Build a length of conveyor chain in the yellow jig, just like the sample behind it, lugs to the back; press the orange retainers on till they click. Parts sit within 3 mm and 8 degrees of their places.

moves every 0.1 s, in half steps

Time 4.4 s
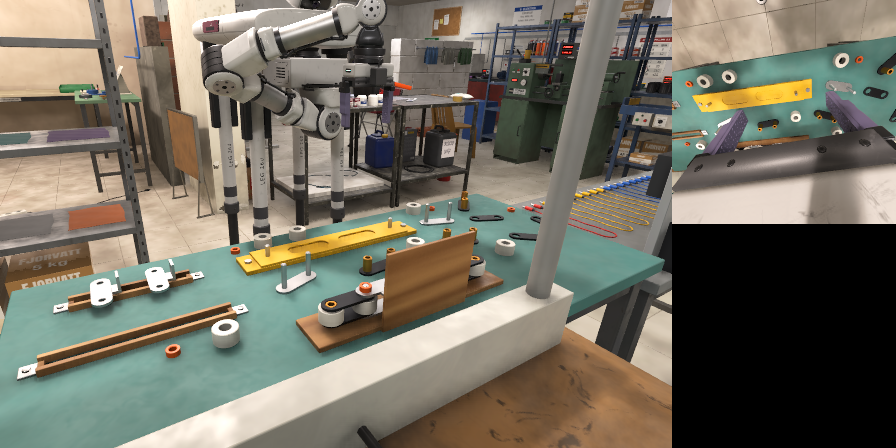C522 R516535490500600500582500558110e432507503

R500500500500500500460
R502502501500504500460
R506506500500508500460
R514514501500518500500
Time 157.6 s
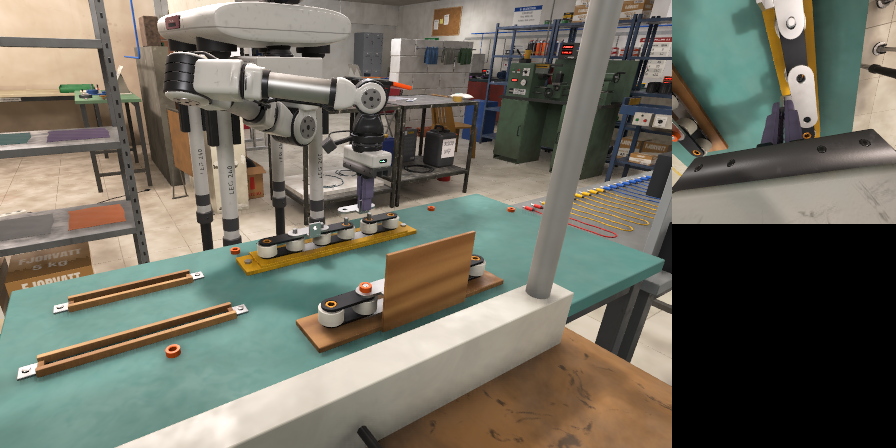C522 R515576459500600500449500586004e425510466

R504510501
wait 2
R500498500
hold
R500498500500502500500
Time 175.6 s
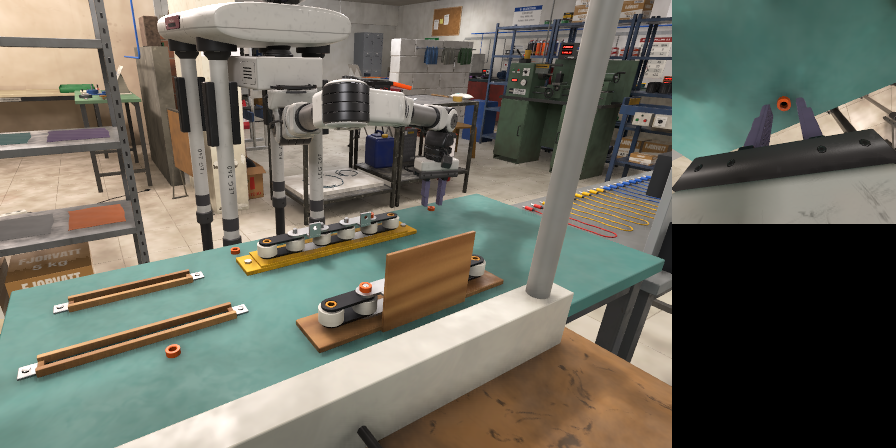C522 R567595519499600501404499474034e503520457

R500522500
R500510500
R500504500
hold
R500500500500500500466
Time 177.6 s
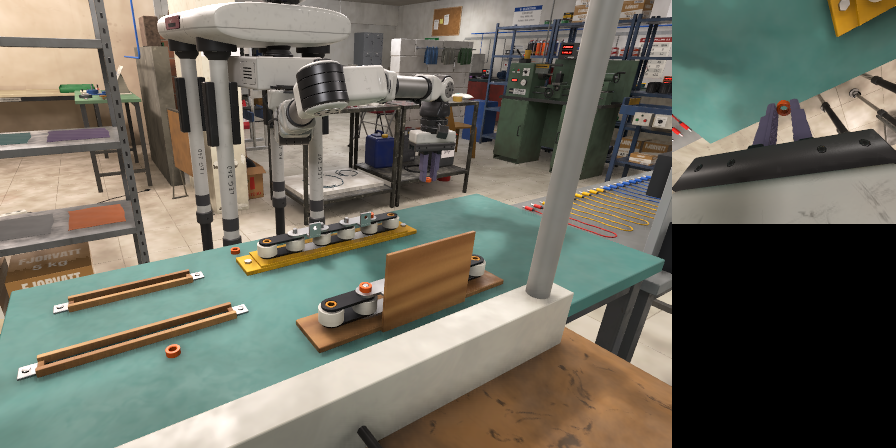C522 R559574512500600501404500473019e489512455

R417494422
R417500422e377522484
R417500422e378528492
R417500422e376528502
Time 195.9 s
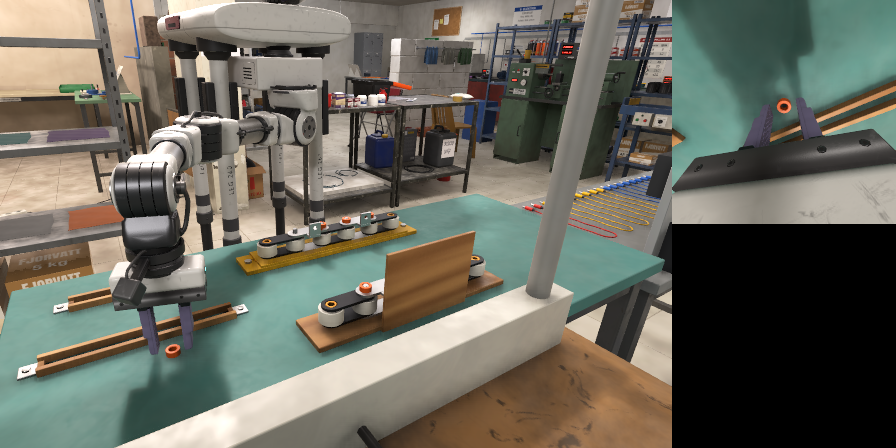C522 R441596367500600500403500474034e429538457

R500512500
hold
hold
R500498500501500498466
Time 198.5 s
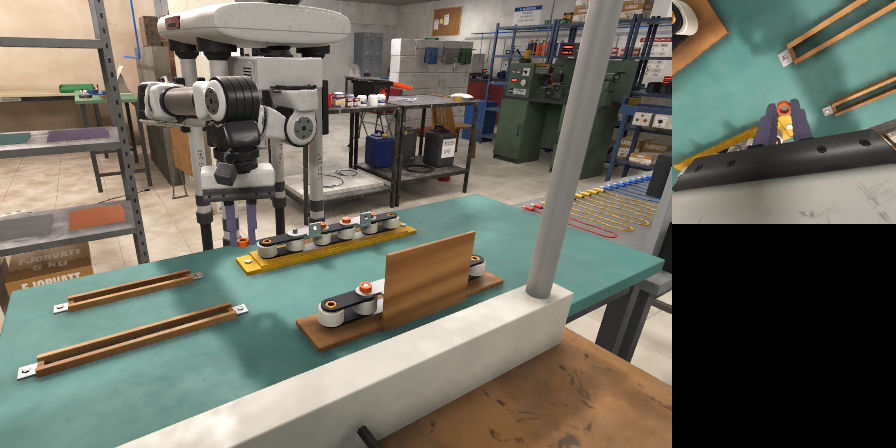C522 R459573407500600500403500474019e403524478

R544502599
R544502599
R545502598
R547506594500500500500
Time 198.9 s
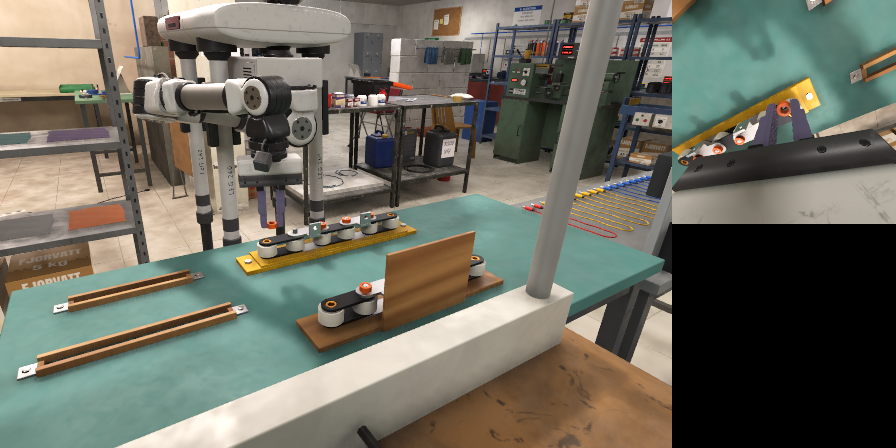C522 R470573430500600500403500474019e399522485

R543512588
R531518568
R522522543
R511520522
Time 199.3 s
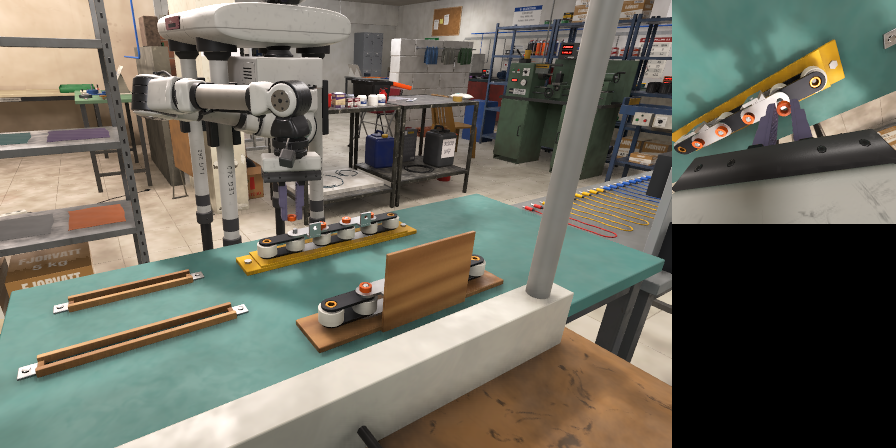C522 R477576444499600499403499475019e398521487

R505514509
hold
hold
hold
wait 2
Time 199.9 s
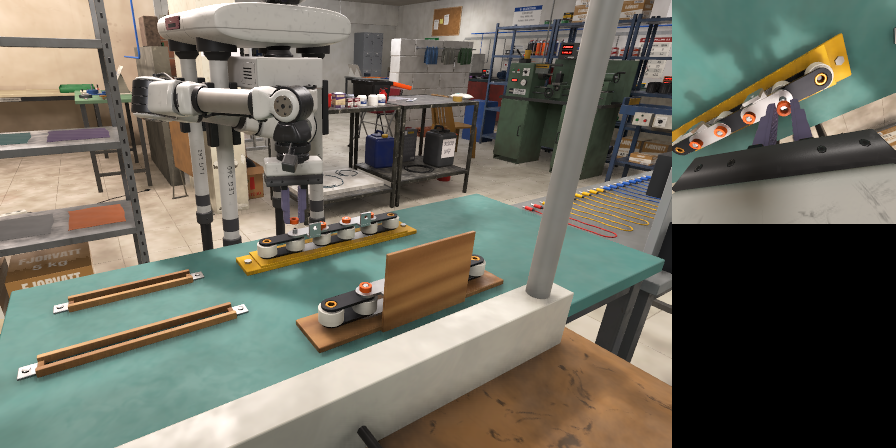C522 R477578446500600500403500474019e397522487

R503506499
R504512500
R503518499
R501518498
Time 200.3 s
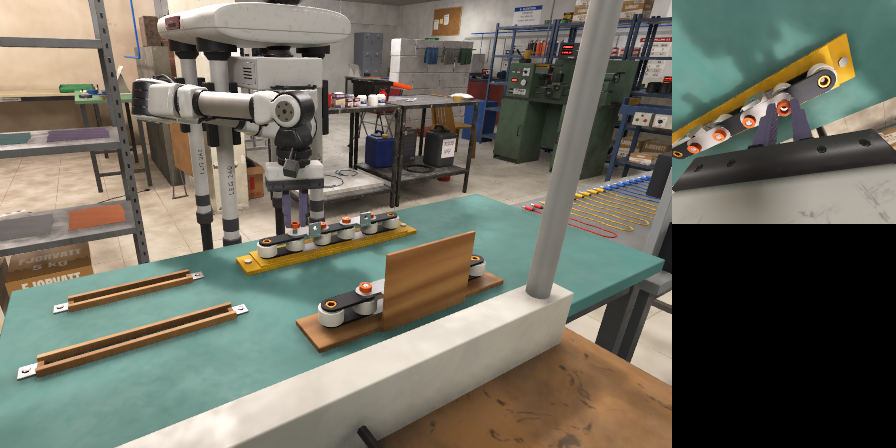C522 R478581445500600500403500474019e398523486

R500518500
R500518500
R500522500
R500518500
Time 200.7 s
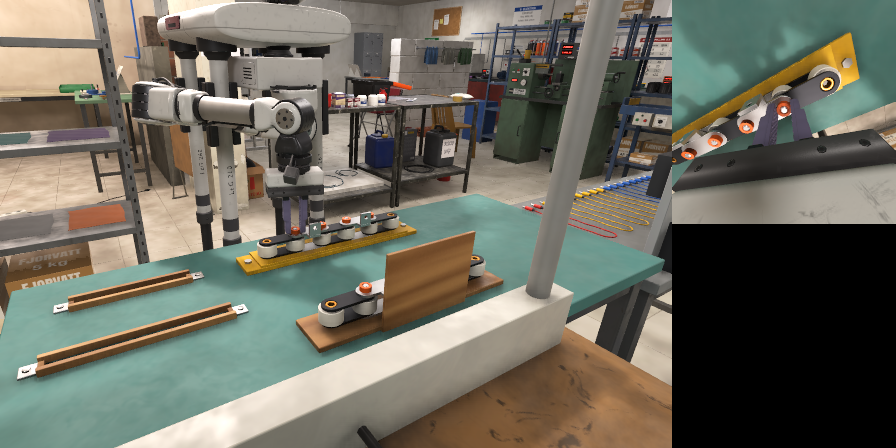C522 R478584445500600499403499474019e397524486

hold
hold
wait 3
R501508498
R501504498
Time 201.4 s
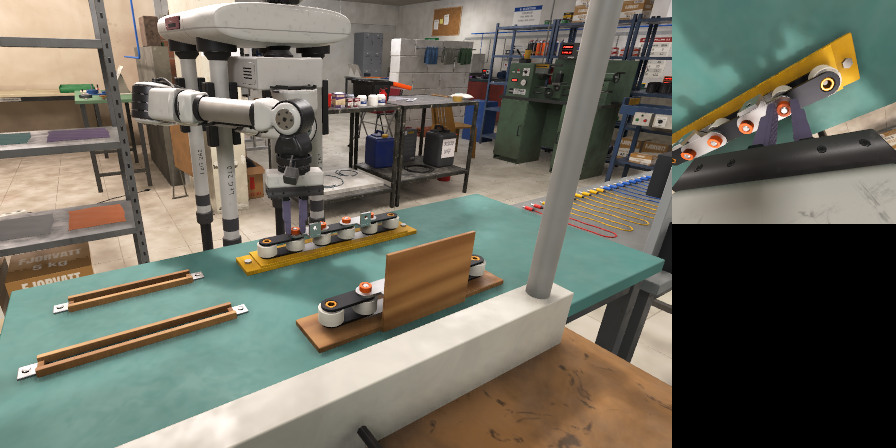C522 R478584445500600499403499474019e397525486

R501502498
R501500498
hold
R500498500
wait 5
R500498500500500500515
hold
hold
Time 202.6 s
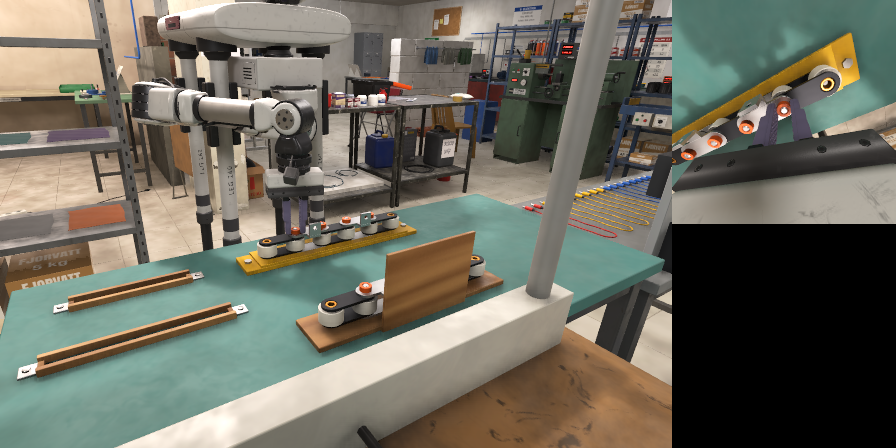C522 R478584445500600500403500474019e397525486

hold
hold
hold
R500494500
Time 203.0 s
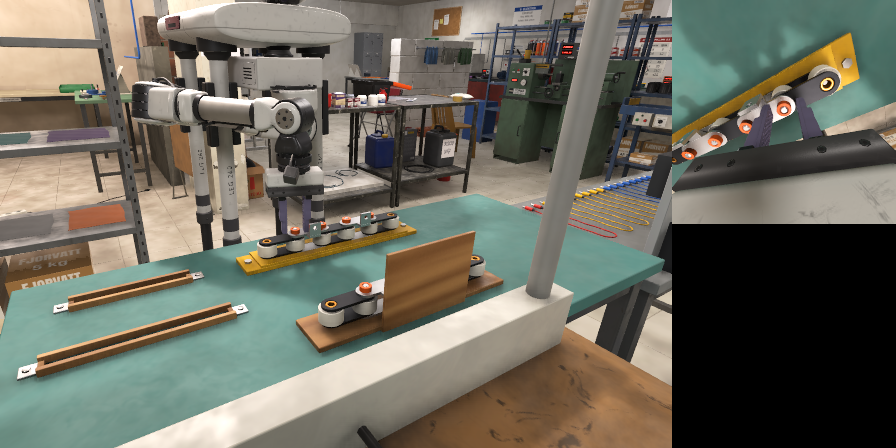C522 R478584445500600500403500474034e397524486

R500482500
R501462498
R500438496e506480500
R496420488502500501536
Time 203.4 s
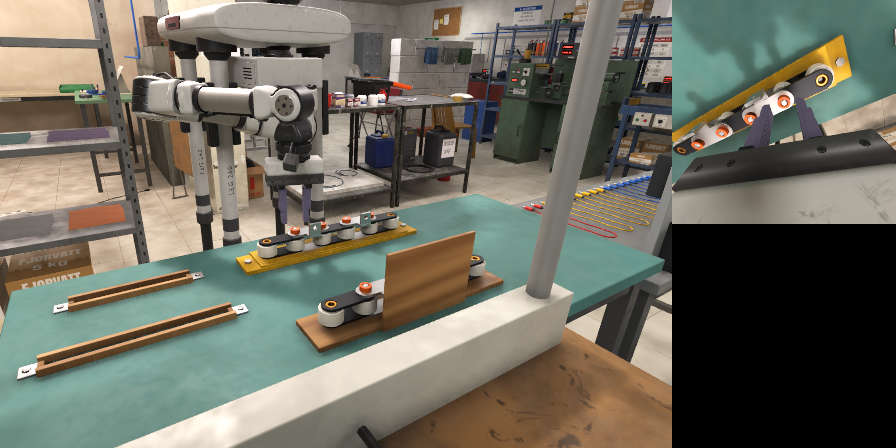C522 R478576445500600499403499474034e398521486

R492412477
R490412470
R488420465
R490436470
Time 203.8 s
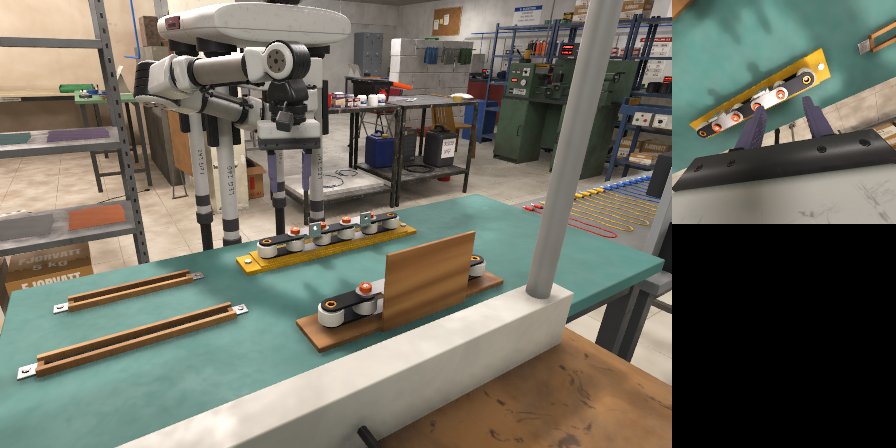C522 R476557439499600500403500474058e401514486

R494456478501498498500
R496476488
R498492495500500500500
hold
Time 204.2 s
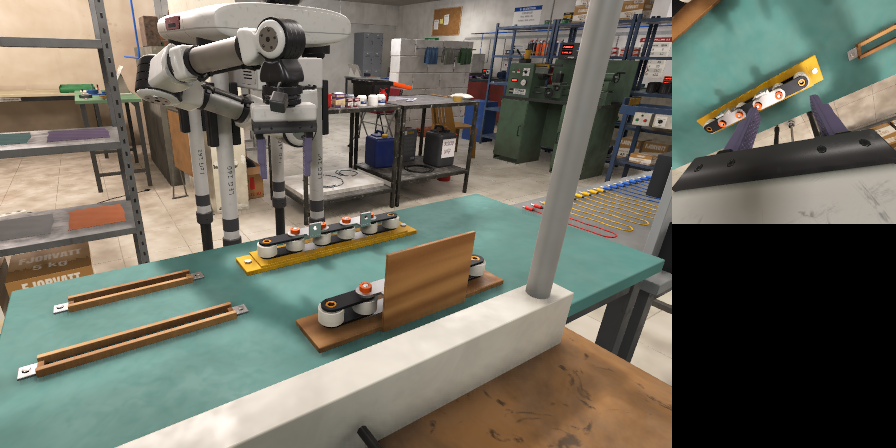C522 R475551436500600501404501474070e402512485

hold
hold
R500500500
hold
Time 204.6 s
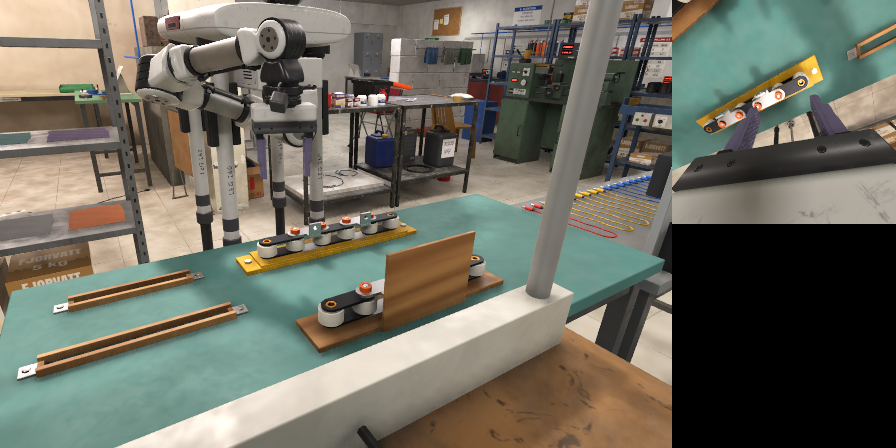C522 R475551436500600500403500474070e402512485

hold
hold
hold
hold
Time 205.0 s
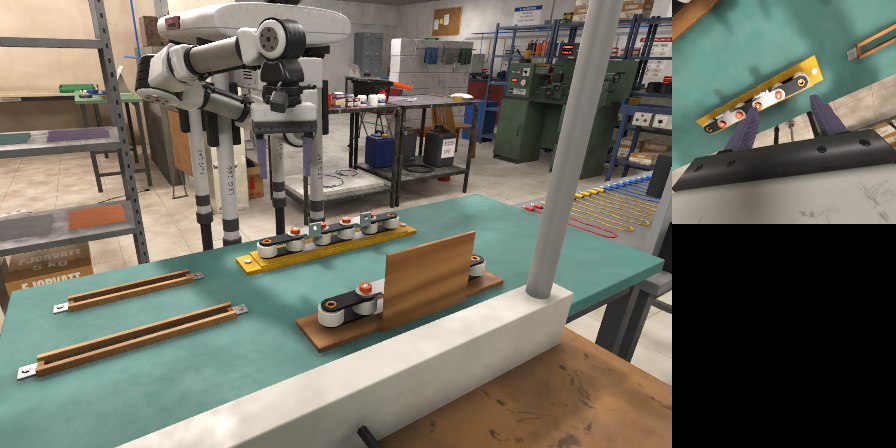C522 R475551436500600500403500474070e402512485

done
